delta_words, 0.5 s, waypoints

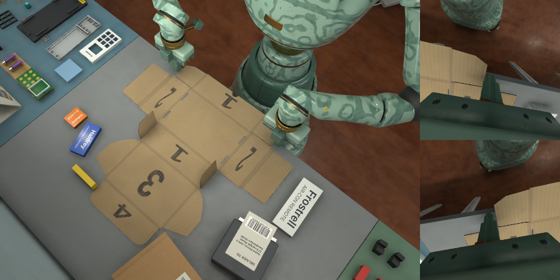R -95 923 667, -1 100 0, 77 1 -63, 0. L 202 923 415, 1 100 0, 76 -1 -65, 0. Base. Camera 935, 1 91 41, 100 -1 0

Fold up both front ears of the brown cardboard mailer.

R right 8 up 11 near 7 tipright 1 open 1 L left 5 down 3 away 4 tipaway 1 B500500500
